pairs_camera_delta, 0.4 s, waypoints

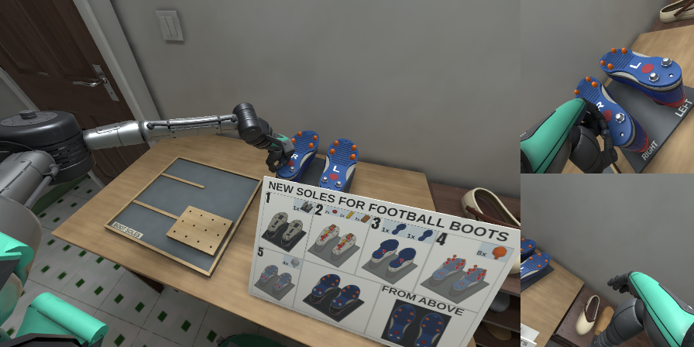R 463 -156 139, 3 71 70, 34 -67 66, 96, tips 15 -12 123, 21 106 124, 4 106 125, -13 107 122, -28 104 102. L 61 -17 614, 3 71 70, -70 51 -49, 3, tips 18 -33 106, 18 -59 108, 6 -43 70, -9 -40 62, -21 -39 56. Base. Head 20 39. Camera 556, -4 -71 -70

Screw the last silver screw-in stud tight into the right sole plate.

R: position x=+0 y=+1 z=-1 | L: position x=+1 y=-1 z=+0 rotation rx=+1.5 ry=+27.5 rz=+26.5 grip=-3 thumb thumb_x=+0 thumb_y=-10 thumb_z=-5 index index_x=+2 index_y=+11 index_z=-6 middle middle_x=+0 middle_y=+0 middle_z=-4 ring ring_x=+0 ring_y=+0 ring_z=-4 little little_x=+0 little_y=-1 little_z=-2 | base forward=+0 left=+0 turn_left=+0.0
